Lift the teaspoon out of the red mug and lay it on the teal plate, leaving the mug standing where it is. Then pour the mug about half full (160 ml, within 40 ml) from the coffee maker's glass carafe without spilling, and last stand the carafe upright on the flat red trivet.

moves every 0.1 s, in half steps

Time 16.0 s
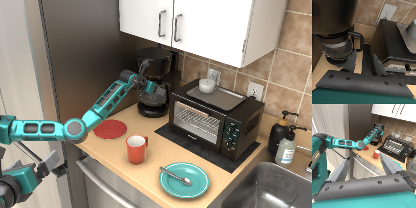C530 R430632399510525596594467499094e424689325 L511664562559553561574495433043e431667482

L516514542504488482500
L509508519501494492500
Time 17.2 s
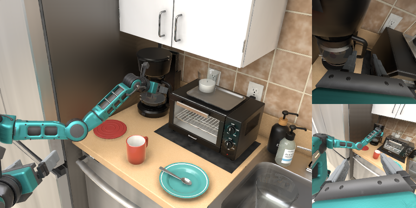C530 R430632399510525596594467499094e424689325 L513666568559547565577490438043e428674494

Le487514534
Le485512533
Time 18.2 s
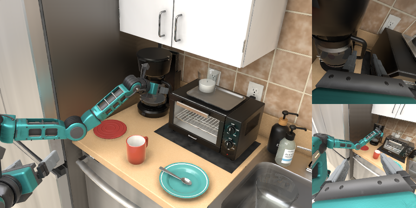C530 R430632399510525596594467499094e424689325 L514667569561543566576489436043e424678502

L518516519518504484500e499530487
L523518521521506481500e493532490
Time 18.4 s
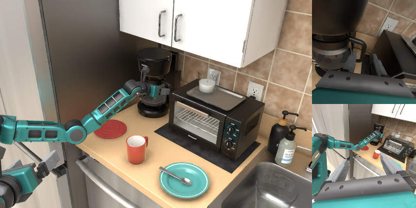C530 R430632399510525596594467499094e424689325 L516669571565534568574489434043e424682500

L524520524521506483500
L524518524515504485500
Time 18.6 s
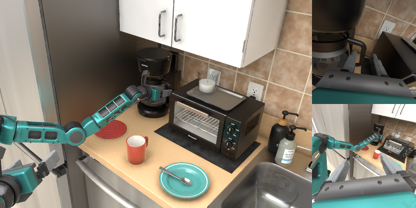C530 R430632399510525596594467499094e424689325 L519671574568525569572489432043e423684501

L524512524511502490500
L526508525
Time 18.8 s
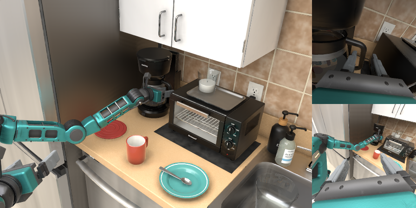C530 R430632399510525596594467499094e424689325 L522672576569521569572490431043e422683502

L524506524
L519506521
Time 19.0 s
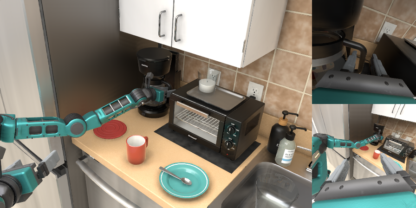C530 R430632399510525596594467499094e424689325 L525673579569520569572490431043e423677505

L512504512500502500500
hold
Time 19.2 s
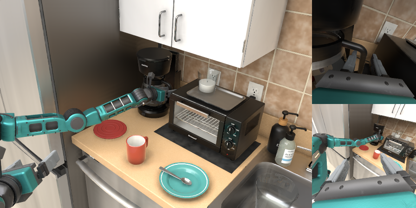C530 R430632399510525596594467499094e424689325 L526673580570520568571490430043e423672507

hold
L498500499500500500460
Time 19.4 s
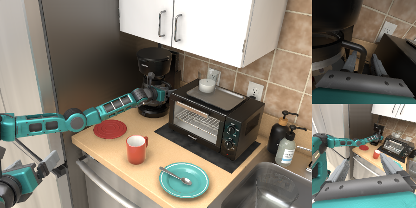C530 R430632399510525596594467499094e424689325 L525673580570520568571490430043e423672507

L500500500500500500460
L500500500500500500460
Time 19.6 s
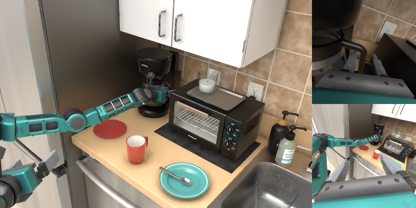C530 R430632399510525596594467499094e424689325 L526673580570520568571490430037e423672507

L500500500500500500460
L500502500500500500467
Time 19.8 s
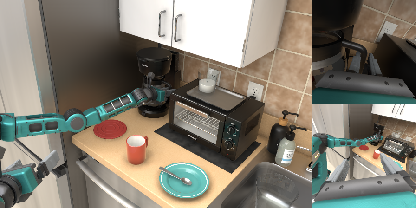C530 R430632399510525596594467499094e424689325 L525673580570520568571490430020e423672507

hold
hold
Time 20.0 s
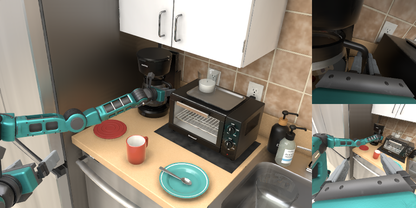C530 R430632399510525596594467499094e424689325 L525673580570520568571489430018e423672507

hold
hold
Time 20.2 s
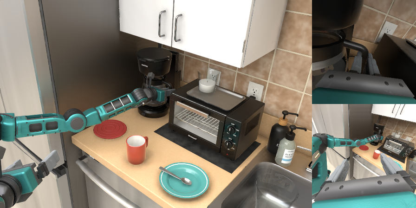C530 R430632399510525596594467499094e424689325 L525673580570520568571489430018e423672507

hold
L501488498
